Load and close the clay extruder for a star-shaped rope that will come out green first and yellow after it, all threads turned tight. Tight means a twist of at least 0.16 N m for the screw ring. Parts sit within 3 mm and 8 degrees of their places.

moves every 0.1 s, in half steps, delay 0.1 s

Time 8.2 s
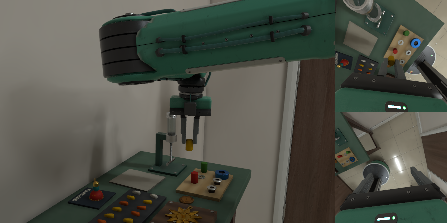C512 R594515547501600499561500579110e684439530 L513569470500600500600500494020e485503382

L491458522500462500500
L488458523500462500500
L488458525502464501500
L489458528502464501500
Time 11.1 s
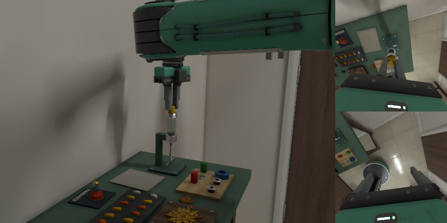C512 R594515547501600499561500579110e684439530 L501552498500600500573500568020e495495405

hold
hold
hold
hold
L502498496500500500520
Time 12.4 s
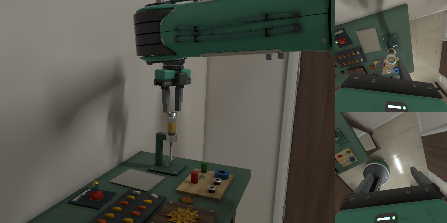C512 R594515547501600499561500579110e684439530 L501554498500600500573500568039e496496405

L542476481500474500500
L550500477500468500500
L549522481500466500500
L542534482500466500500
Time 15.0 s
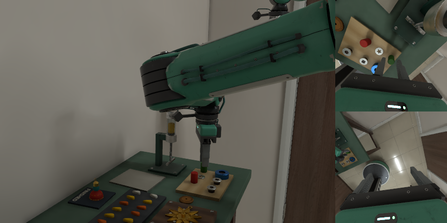C512 R594515547501600499561500579110e684439530 L527594489500600500495500600033e499519402

hold
hold
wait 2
L502498496502500501486
hold
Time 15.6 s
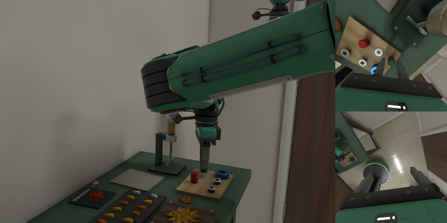C512 R594515547501600499561500579110e684439530 L527595489500600500495500600031e500519403

hold
L501498498500500500497
L499486497
L499464497500500500496
L496436498500504500509
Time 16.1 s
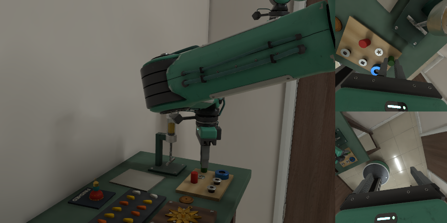C512 R594515547501600499561500579110e684439530 L527594489500600500495500600019e499519402

L496412498500512500500
L493404501500522500500
L488410502501530498500
L484420502498534499500
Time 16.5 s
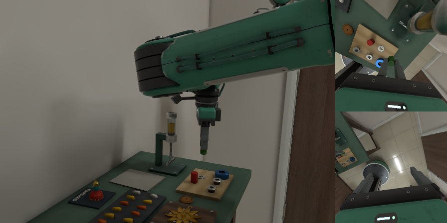C512 R594515547501600499561500579110e684439530 L526577490499600500504500600020e496510402

L484428502500534500500
L483434504500536500500
L478436506500536500500
L473438508500534500500
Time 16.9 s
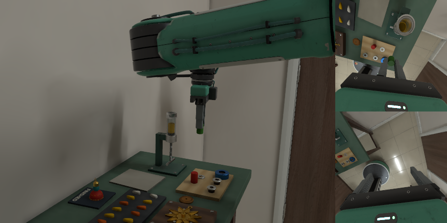C512 R594515547501600499561500579110e684439530 L522562491500600500529500596020e494502402

L468442509500534500500
L461448510500534500500
L453450513500534500500
L443462518500534500500
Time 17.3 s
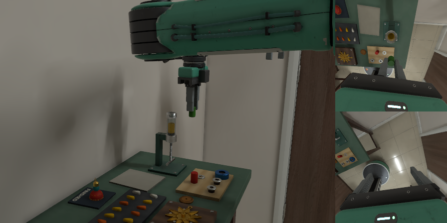C512 R594515547501600499561500579110e684439530 L515550493500600500553500585020e494494402

L438480520502532501500
L446500517502524501500
L464514509502516501500
L484516502500510500500
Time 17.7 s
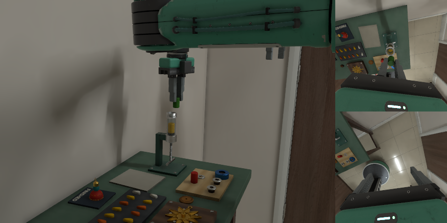C512 R594515547501600499561500579110e684439530 L503545498500600500570500571020e495491404

L496508498
hold
hold
hold
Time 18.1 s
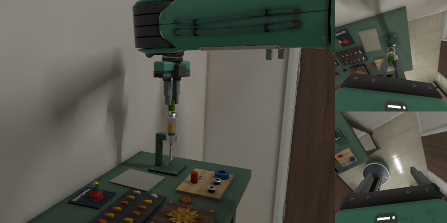C512 R594515547501600499561500579110e684439530 L501548498500600500573500568020e495492405

hold
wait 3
L502506496
L502514496
L502520496
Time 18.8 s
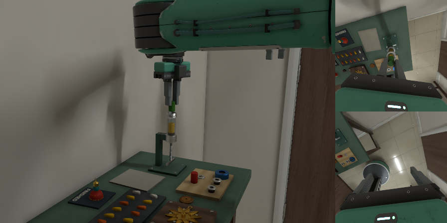C512 R594515547501600499561500579110e684439530 L501549498500600500573500568020e495493405

L502518496
L502518496
L501516498
L501508498
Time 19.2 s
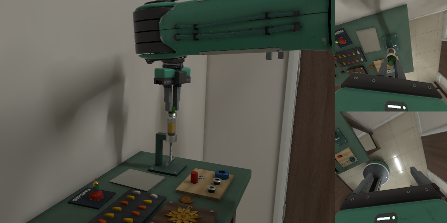C512 R594515547501600499561500579110e684439530 L501553498500600500573500568020e495495405

hold
L500498496
L500498496
L502498496502500501520
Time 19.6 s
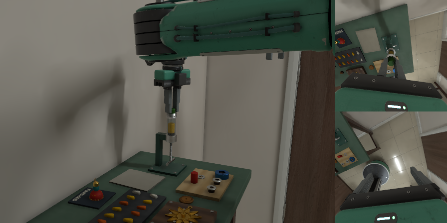C512 R594515547501600499561500579110e684439530 L501554498500600500573500568020e496496405

hold
hold
hold
hold
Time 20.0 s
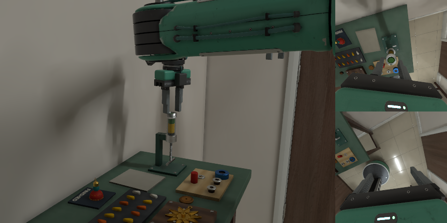C512 R594515547501600499561500579110e684439530 L501554498500600501573500568040e495496405

hold
L519492480500492500496
L539488462500482500500
L554500448500474500500
L557518445500466500500
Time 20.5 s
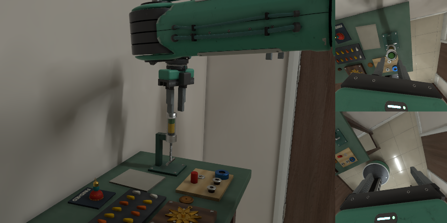C512 R594515548501600499561500579110e684439530 L505553495500600501569500572036e493495402

L553538448500462500500
L546548456498462499500
L540556465498464499500
L532560470500464500500
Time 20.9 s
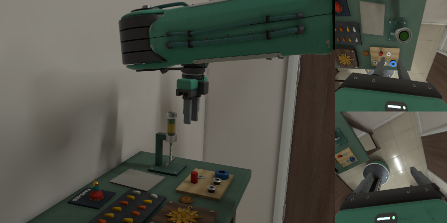C512 R594515547501600499561500579110e684439530 L516560485500600500548500588036e490500395

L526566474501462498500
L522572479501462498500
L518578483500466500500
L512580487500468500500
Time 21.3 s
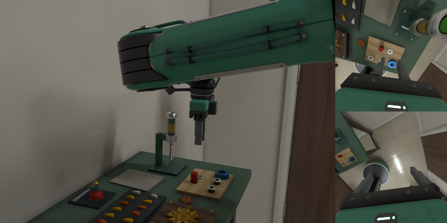C512 R594515547501600499561500579110e684439530 L522575480500600500522500598036e491509393

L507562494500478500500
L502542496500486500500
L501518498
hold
